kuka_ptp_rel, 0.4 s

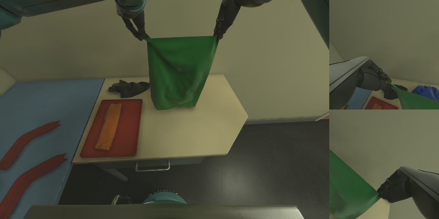R joints 94 38 -53 100 59 -91 47, 580 -176 1205, 17 11 -98, 98 9 18, 0, tips 13 45 123, 22 49 125, 3 47 126. L joints 117 20 -87 96 59 -101 122, 579 75 1205, 39 -21 -90, -69 -71 -14, 0, tips 14 -46 124, 23 -51 126, 4 -44 123. Torso joints 311. Base. Head 0 52. Camera 143 0 1360, 62 0 -78, 0 -100 0

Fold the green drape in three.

R: PTP_REL {A1 -2.57, A2 3.17, A3 0.70, A4 8.15, A5 0.24, A6 -1.38, A7 4.34}
L: PTP_REL {A1 0.96, A2 1.53, A3 -1.94, A4 7.42, A5 1.92, A6 -1.43, A7 6.13}
